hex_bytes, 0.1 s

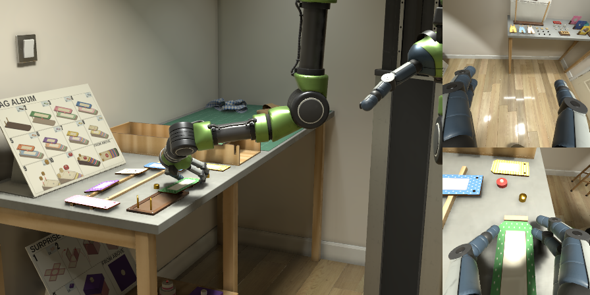R -93 526 1777, 34 67 66, 93 -13 -35, 56, tips 0 -37 146, 12 41 146, -12 32 147. L 281 152 855, -43 57 -70, -85 -1 52, 126, tips 0 75 145, 12 -74 147, -12 -74 147. Base. Camera 547, 0 24 97, 100 0 0

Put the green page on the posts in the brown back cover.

800800800800800800AC4800800800800800800800800800800800800800800800000800800800800800800800800800800800800
